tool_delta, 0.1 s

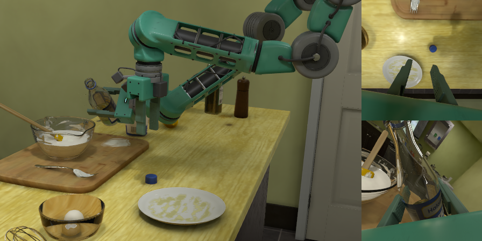R -255 342 1502, -97 1 22, 14 -77 62, 64. L -68 342 1190, 0 100 0, 52 0 85, 44. Base. Camera 1404, 1 25 97, 100 -4 0

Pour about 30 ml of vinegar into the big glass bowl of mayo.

R514501483500500521491 L501500500500500500500 B500500500
